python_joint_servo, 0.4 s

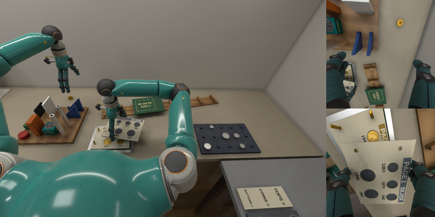R joints 119 40 -66 112 -82 99 -68, 396 5 69, 0 -5 -100, 98 -21 1, 126, tips 0 -76 145, 12 68 147, -12 68 147. L joints 138 65 -93 68 -68 99 31, 608 261 189, 0 0 -100, 100 0 0, 126, tips 0 83 140, 12 -82 142, -12 -82 142. Torso joints 354. Base. Camera -91 -154 651, 72 -9 -68, -6 -100 6
right.servo_j([2.075, 0.690, -1.161, 1.950, -1.435, 1.735, -1.194])
right.gripper.move(0.126)
right.move_thumb(0.000, -0.076, 0.145)
right.move_index(0.012, 0.068, 0.147)
right.move_middle(-0.012, 0.068, 0.147)
left.servo_j([2.415, 1.141, -1.625, 1.184, -1.194, 1.725, 0.550])
left.gripper.move(0.126)
left.move_thumb(0.000, 0.083, 0.140)
left.move_index(0.012, -0.082, 0.142)
left.move_middle(-0.012, -0.082, 0.142)
torso.move(0.354)
base.move(0.000, 0.000, 0.000)

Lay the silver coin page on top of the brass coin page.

right.servo_j([2.089, 0.575, -1.172, 1.933, -1.459, 1.725, -1.303])
right.gripper.move(0.112)
right.move_thumb(0.000, -0.045, 0.152)
right.move_index(0.012, 0.048, 0.151)
right.move_middle(-0.012, 0.044, 0.150)
left.move_middle(-0.012, -0.081, 0.142)
